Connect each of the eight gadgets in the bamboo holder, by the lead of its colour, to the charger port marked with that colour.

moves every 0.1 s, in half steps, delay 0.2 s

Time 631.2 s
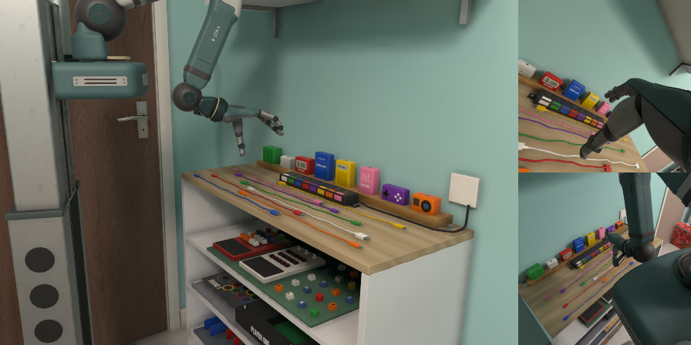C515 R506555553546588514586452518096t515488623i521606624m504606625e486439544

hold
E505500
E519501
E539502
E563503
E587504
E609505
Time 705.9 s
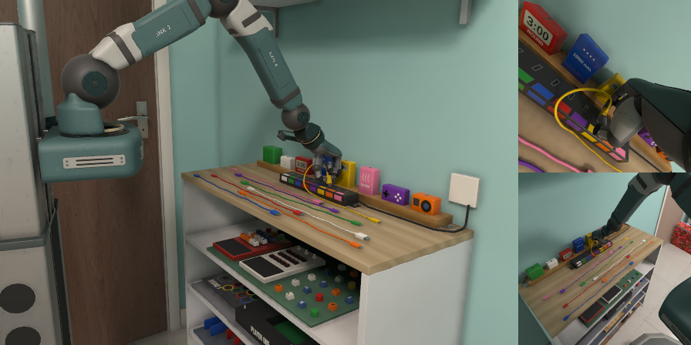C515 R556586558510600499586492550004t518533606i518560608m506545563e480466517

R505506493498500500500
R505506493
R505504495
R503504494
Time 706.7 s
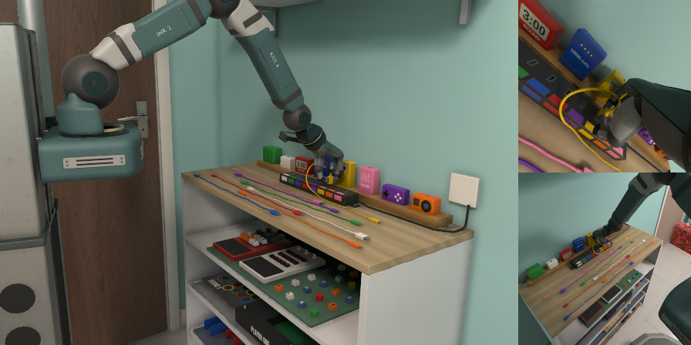C515 R557586556510599498586492550004t518533606i518560608m506545563e481466516

hold
R502504498t501514494i503487492m500500501
R502506498t503522488i505479486
R500510498t503526484i505476482
R500512500t503527483m500500499
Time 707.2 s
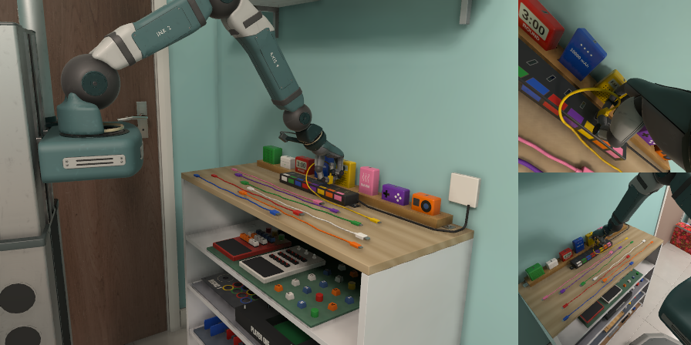C515 R557586556510599498586492550004t519533606i521559608m506545564e481466516

R502514500i505476482
R502516500
R502518500
R502520500
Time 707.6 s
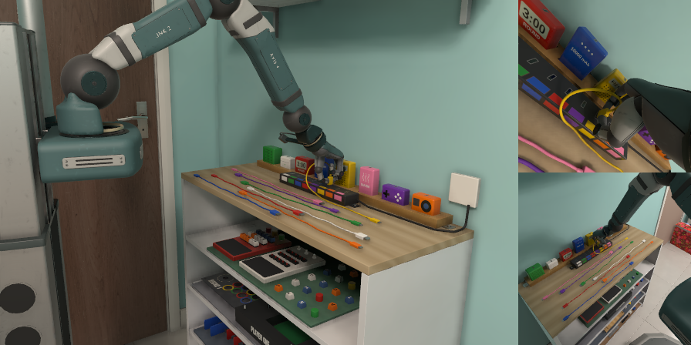C515 R557587556510599498586492550004t518533606i518559607m506545563e481467516

R502522500
R502524500
R502528500
R502530500
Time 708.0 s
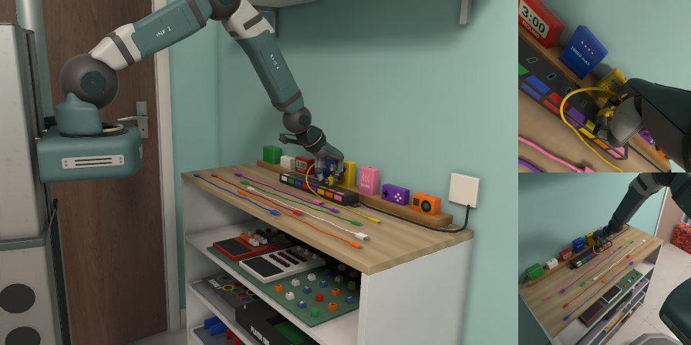C515 R557587556510599499586492550004t518533606i518560607m506545563e482467516

hold
hold
hold
hold
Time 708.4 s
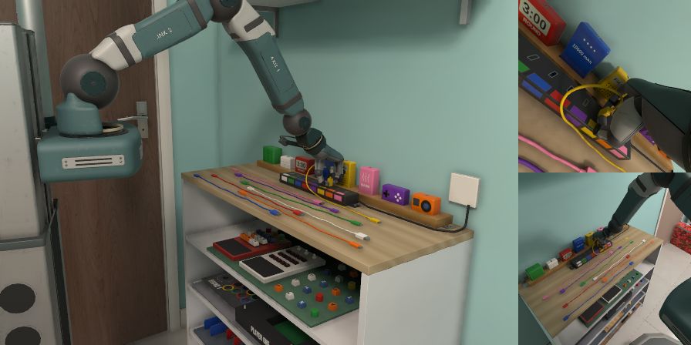C515 R557589556510599498586492550004t518533606i518559607m506545563e482468517

hold
R500508500
R500500500
R500500500
Rt504527481
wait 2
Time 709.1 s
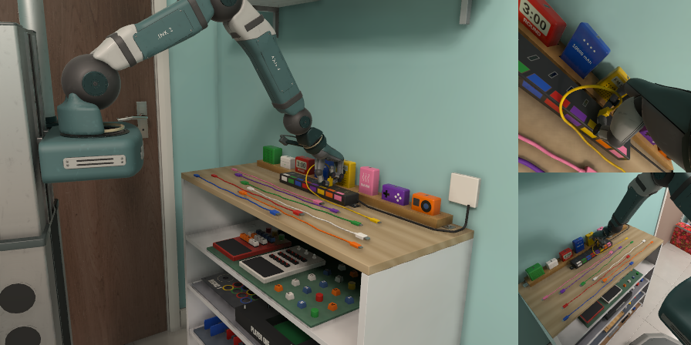C515 R557589556510600498586493550004t518533607i518559607m506545563e482468516

hold
R498500500t502522487i504481488
R498500498t501508496i502493496
Rt500499500i500501500
Rt500496500i499503500
R498502500
hold
Rt500499500
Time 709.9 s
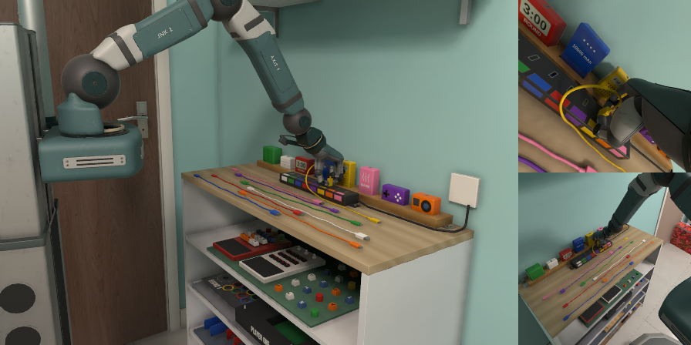C515 R557589556510599498586493550007t518531607i518562608m506545563e482467516

hold
R500498500
R500492500
R500484498i500500499
R501480496
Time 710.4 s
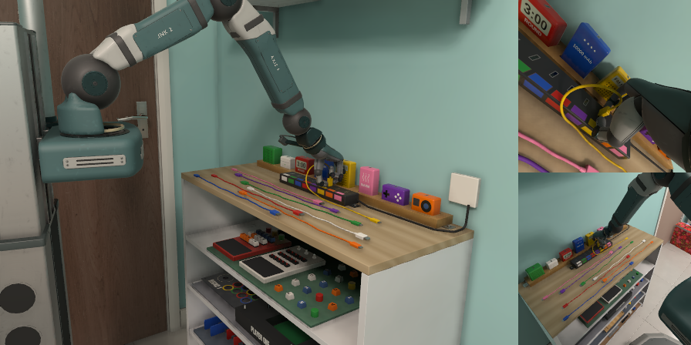C515 R557588556510600498586493550009t518530607i518562608m506545563e481467516

R503478494
R507482487498500500500
R507486477
R504486470496502499500
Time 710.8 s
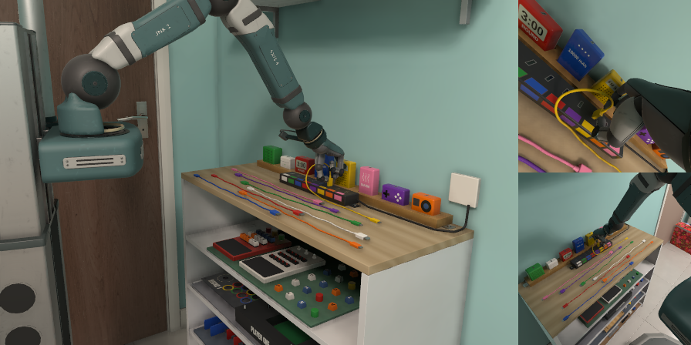C515 R557584554510599497586493550009t518530607i518563607m506545563e480464515

R499482465i500501501m500499504
R487478465t500501500m500500506
R478476467498500500500m500500506
R484484478498500500500m500500506
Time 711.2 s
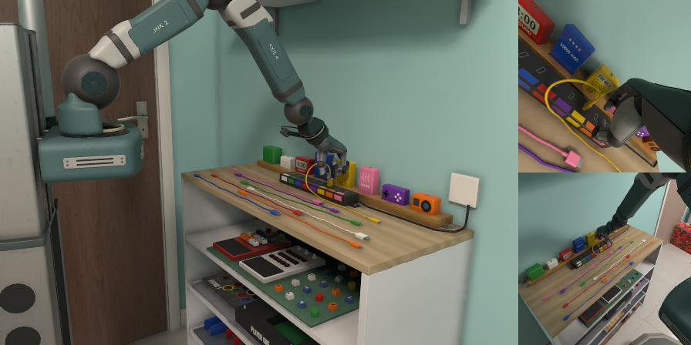C515 R557580548511599495587493549009t518530607i518563608m506544566e478460511

Rm500500505
Rm500499504
Rm500500502
Rm500500502
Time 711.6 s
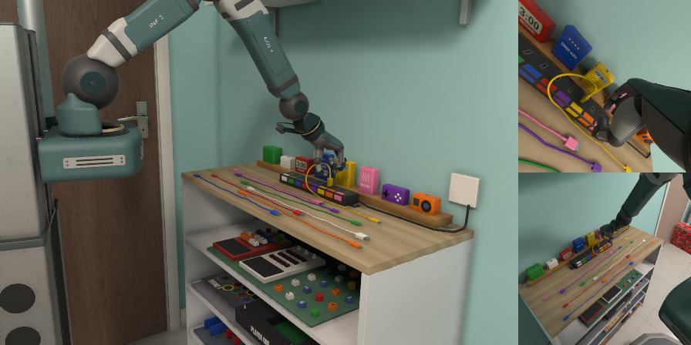C515 R555578545511599494587493549008t518530607i518564608m506544573e477457510

Rm500500501
hold
hold
R519502463496502501500
R541504426489506504500
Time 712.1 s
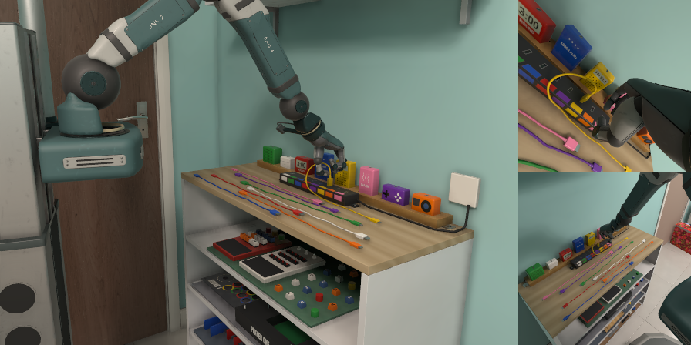C515 R555578545511599494587493549008t518530607i518564608m506543574e477457510

R549504408489506506500
R549504408489506504500
R549504408489506504500
R549504406489506506500
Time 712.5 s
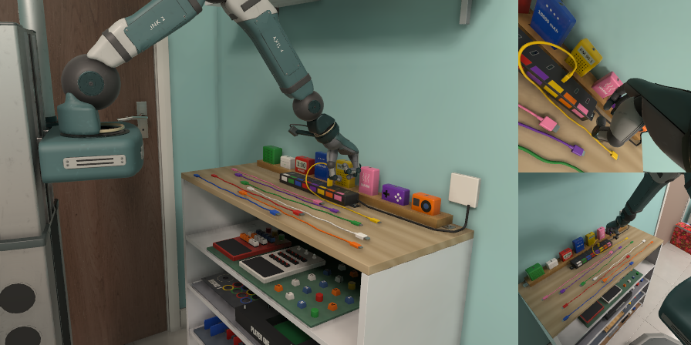C515 R564579528507599486589500546008t518530607i518564608m506543574e481460503

R549504406489504506500
R546506409489504506500
R538520422491504504500
R530530441493502503500
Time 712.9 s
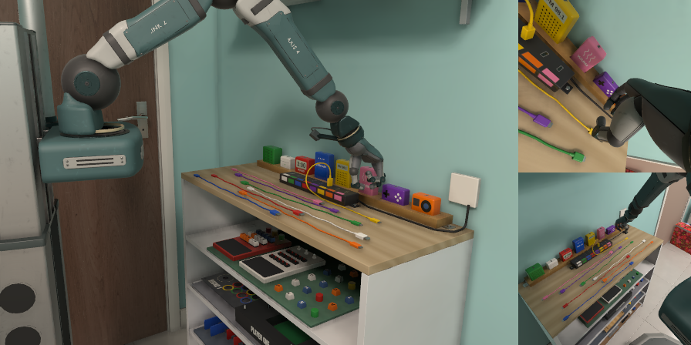C515 R574580508502598478590508542008t518530607i518564608m506543574e486464495

R517522467
R507508487
R501500496500500500500
hold
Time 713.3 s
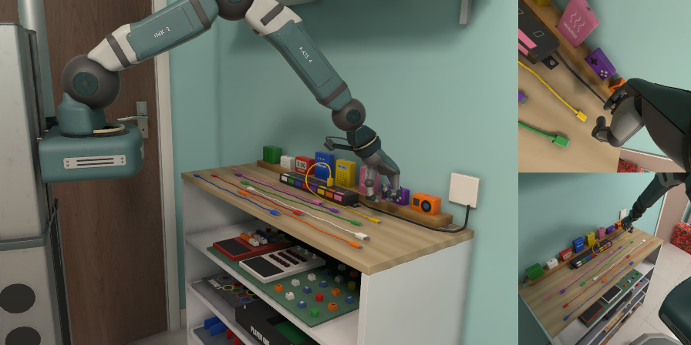C515 R578584500501597475590510541008t518530607i518564608m506543574e490469492

hold
R491522504
R484542509500498500500
R484548509
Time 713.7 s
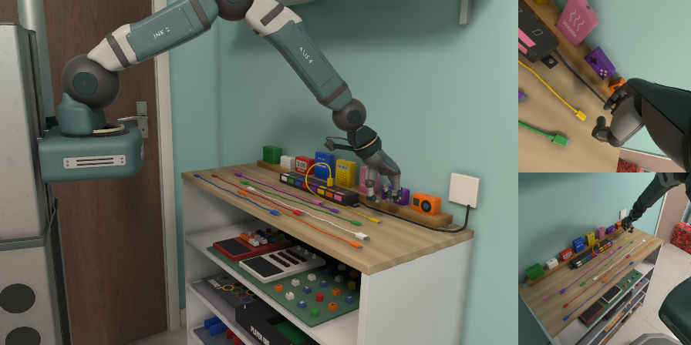C515 R577586500500597475590510541008t518530607i518564608m506543574e490470492

R488540508
R493530505
R497518504
R500514502
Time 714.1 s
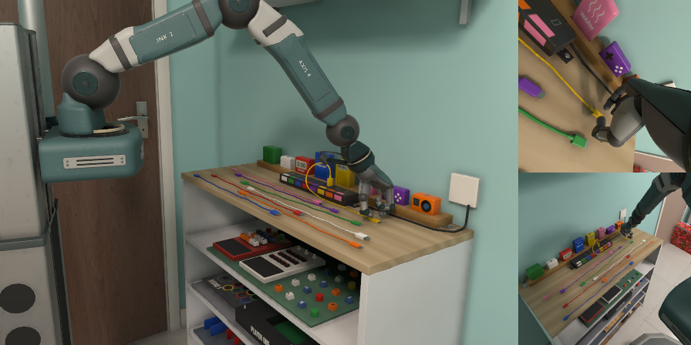C515 R575595502500597475590510542008t518530607i518564608m506543574e492474493

R500512500
hold
Rt499500499
hold
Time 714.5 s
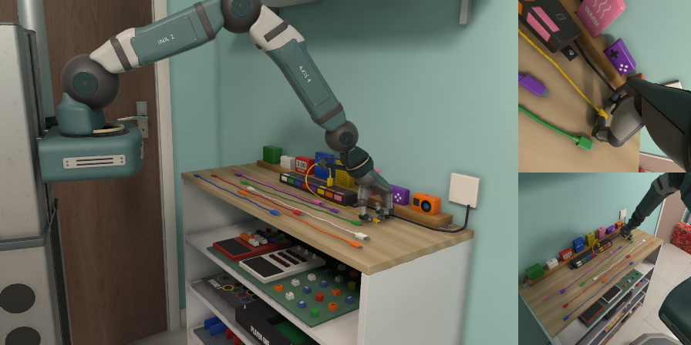C515 R575597502501597476590510542008t517531606i518563607m506543574e493475493

R498504500
Rt500505500i500496501
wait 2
Ri500495500
Rt500497500i501495500
Rt500498499i500499499
